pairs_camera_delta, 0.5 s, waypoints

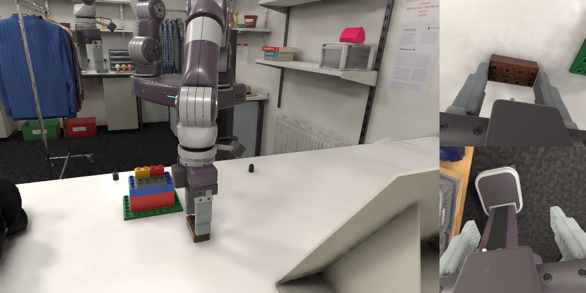R -451 -283 1012, -3 94 35, -77 -24 59, 94. L -44 140 571, -2 94 35, -34 -33 88, 61. Base. Camera 364, 3 -94 -34

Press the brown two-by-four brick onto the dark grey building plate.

R: position x=+0 y=+0 z=+0 rotation rx=-0.1 ry=+0.0 rz=+0.0 | L: position x=+0 y=+3 z=+1 rotation rx=+0.1 ry=+0.0 rz=+0.0 grip=-3 | base forward=+0 left=+0 turn_left=+0.0
